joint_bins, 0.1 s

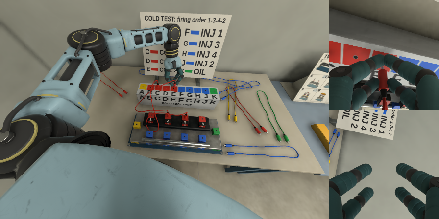R joints 72 97 -56 115 145 -35 -51, 511 -290 1237, 70 69 -21, 9 21 97, 30, tips 19 -23 131, 19 23 131, -19 23 131, -19 -23 131. L joints 93 33 -100 67 112 -86 158, 544 169 961, -19 -22 -96, 60 -80 6, 0, tips 19 5 130, 19 -6 130, -19 -13 131, -19 11 130. Torso joints 706. Base. Head 25 58. Camera 117 27 1391, 48 22 -85, 42 -91 0

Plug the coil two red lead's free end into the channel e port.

128 128 128 128 128 128 128 69 128 128 128 128 128 128 128 128 128 128 128 128 127 128 128 128 128 129 128 0 128 128 128 128 128 128 128 128 128 128 128 128 128 128 128 128 128 128
